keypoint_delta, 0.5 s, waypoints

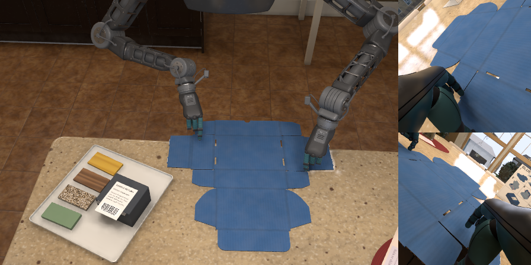R -30 1130 1057, 5 99 -16, 21 -17 -96, 49, tips 14 3 124, 15 91 125, 6 43 74, -10 40 66. L 349 1126 916, 8 99 15, 46 -17 87, 49, tips 15 -3 124, 15 -90 125, 6 -44 74, -10 -40 66. Base. Camera 1150, -1 74 68, 100 2 0

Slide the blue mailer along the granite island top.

R501497508501499494497500502t501500500i500498498m500500501r500500500 L495494500505500502496502496t500500500i501499500m500500500r500500500 B500500500
